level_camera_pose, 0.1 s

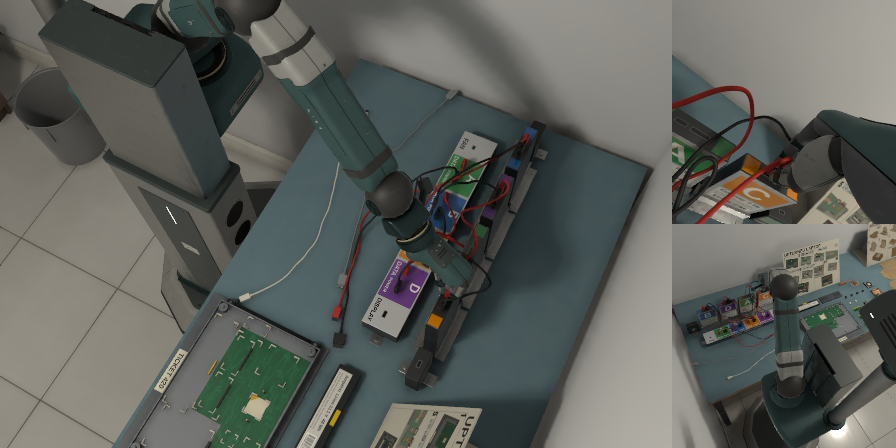R 103 1253 491, 0 99 -12, 76 -8 -64, 0, tips 13 39 125, 17 56 126, 7 44 63. Base. Camera 1431, -7 89 45, 100 7 0
R526813373500599488576492436000t500500500i500500500m500500500 B500500500

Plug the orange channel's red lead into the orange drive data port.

R526813372500599488576492436000t503511496i501488496
